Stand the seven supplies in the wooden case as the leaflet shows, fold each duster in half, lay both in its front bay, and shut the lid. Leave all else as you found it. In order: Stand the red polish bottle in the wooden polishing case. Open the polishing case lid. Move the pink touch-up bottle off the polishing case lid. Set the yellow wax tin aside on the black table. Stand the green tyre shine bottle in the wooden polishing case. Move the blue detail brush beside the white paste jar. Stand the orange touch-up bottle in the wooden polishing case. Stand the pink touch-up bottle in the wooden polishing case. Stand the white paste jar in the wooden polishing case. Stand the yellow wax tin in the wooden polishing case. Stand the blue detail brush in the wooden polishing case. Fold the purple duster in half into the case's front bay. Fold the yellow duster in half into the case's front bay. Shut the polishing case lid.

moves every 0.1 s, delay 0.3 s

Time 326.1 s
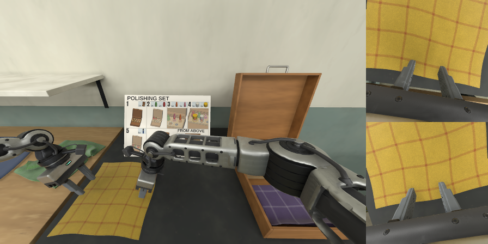C530 R468611312468595501505500600045e553550286 L416611314533594498495500400045e375539250 E515530

hold
R500502500500500500492 L500502500500500500492
hold
R500502501500500500492
L500502500500500500492
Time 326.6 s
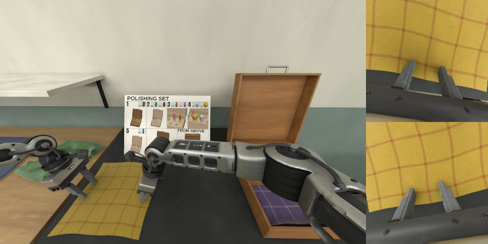C530 R468614312467595501505500600044e553551286 L415614315533595498495500400045e375539251 E515530

R501502501500501499492
L500502500499500500492
R501502501500500500492
L500502500500500500492
R500502500500500500494
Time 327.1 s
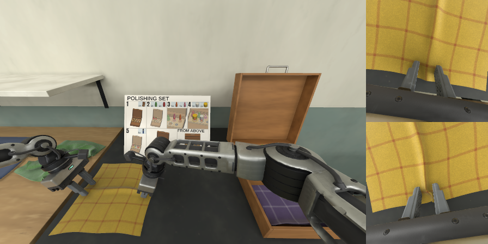C530 R468614312467595502506500600023e553551286 L415614315533595499495500400023e375539251 E515530

L500502499500501500494
R501502500500500499496
L500502499499500500496
R501502500500500499497
L500502500500500500497
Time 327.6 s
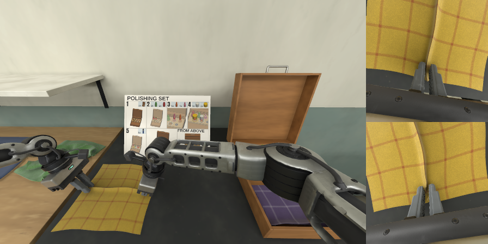C530 R468614312467594502505500600003e553551286 L415614315533594499494500400010e375539251 E515530

hold
hold
hold
hold
R501491501 L500491499
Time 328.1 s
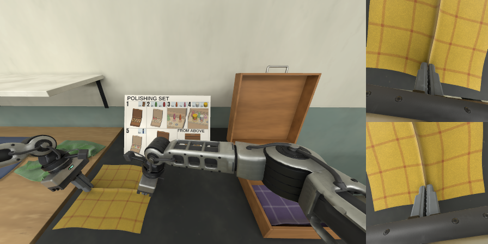C530 R468614312467594502505500600002e553551286 L415614315533594499494501400002e375539251 E515530

R501480501 L500480500
R500468500 L500468500e500503493
R500462499 L500462500e499503492
R501458500 L500458500e500503496
R501457500 L501457500
R503457500 L503457500
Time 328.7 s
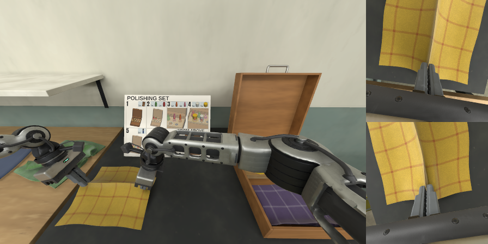C530 R468601312468595502505500600002e554544287 L416601315533594499494501400002e375540247 E515530

R506457500 L506457500
R510456501 L510456501
R516457501 L516458501
R526465501 L526466500499499500500
R536475501 L536475501
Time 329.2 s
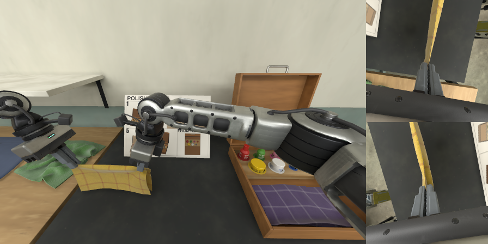C530 R471577312468595502505500600002e556532287 L418577315533594499495501400002e375540249 E515530

R543487502 L543487502
R547497502499499500500 L547496501
R547501502 L547500501
R547501502 L547501501
R547501502 L547502501
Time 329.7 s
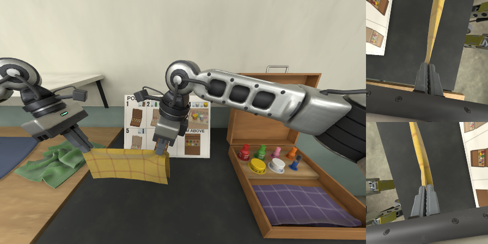C530 R493565313467594502505500600002e574527285 L441565315532595498495500400002e378537262 E515530

R548501502 L548501502500499500500e517488533
R548501502 L548501502e519488534
R548500501 L547501502e522490534
R547500501500499499500 L547502501e526490534
R547501502 L547501501
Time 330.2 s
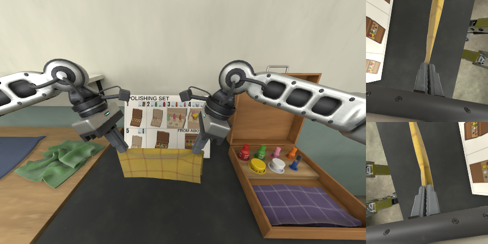C530 R519566314467594501504500600002e595531277 L467566316532595498496499400002e387531281 E515530

R547501502 L548501502
R548501502 L548501502
R548501502 L548501502501499499500
R548500502 L547501502
R547500502500499500500 L547501502
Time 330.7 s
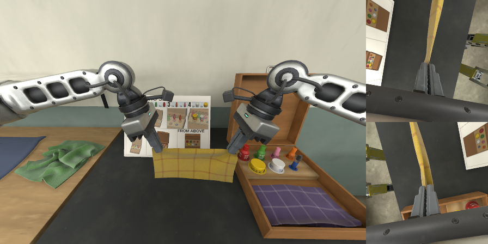C530 R546566314467595501503500600002e610533265 L493566316532595498496500400002e404527299 E515530

R547501502 L547502502e545492519
R548501502 L548502503500499500500e545490515
R548500502 L548501503
R547500502e509498485 L547501502
R547501502e507496488 L547501502
